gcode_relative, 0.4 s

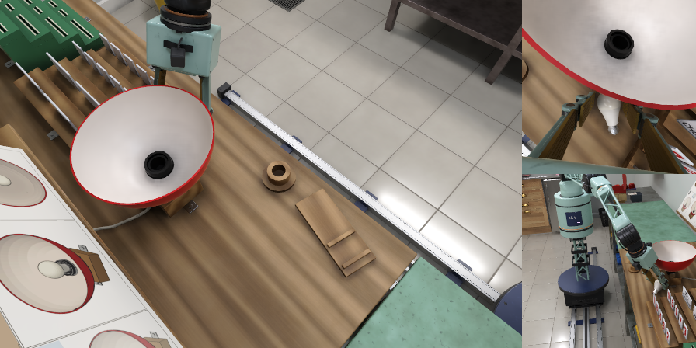R 1041 458 40, -13 45 -88, 81 56 17, 69. Camera 558 629 670, 39 -31 -86, -70 -71 -7

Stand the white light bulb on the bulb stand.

G91 G1 X-0.2 Y0.1 Z-0.3 A0.0 B0.0 C0.0 S49.4
